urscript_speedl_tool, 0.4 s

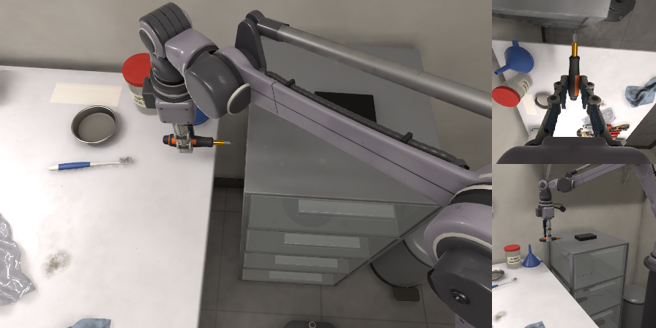R -86 558 340, -1 100 0, -1 0 -100, 21. Camera 1525, 3 89 46, 100 -3 0

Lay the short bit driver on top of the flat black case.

speedl(in_tool([0.219, -0.092, -0.019, 0.01, 0.01, 0.03]), a=5)
rq_move(255)
